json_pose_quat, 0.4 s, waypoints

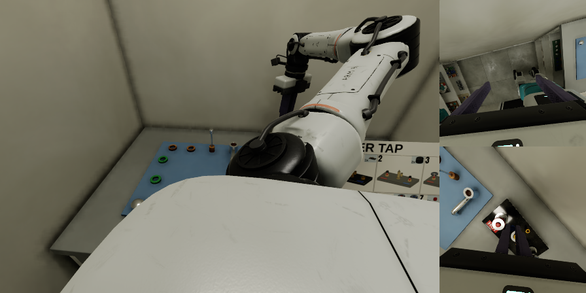R -39 -772 1033, 0 0 -100, -76 -65 0, 15. L 316 198 1379, 0 0 -100, 0 -100 0, 128. Base. Head -79 37. Camera 85 -86 1391, 15 -79 -60, -98 -18 0
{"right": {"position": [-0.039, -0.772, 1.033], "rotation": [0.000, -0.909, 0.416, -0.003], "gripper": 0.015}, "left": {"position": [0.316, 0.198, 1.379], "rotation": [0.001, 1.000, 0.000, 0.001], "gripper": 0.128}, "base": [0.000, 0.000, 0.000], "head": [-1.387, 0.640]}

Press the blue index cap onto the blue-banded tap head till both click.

{"right": {"position": [-0.039, -0.773, 1.032], "rotation": [0.000, -0.909, 0.416, -0.002], "gripper": 0.000}, "left": {"position": [0.317, 0.197, 1.379], "rotation": [0.001, 1.000, 0.000, 0.000]}, "base": [0.041, -0.005, -0.214]}
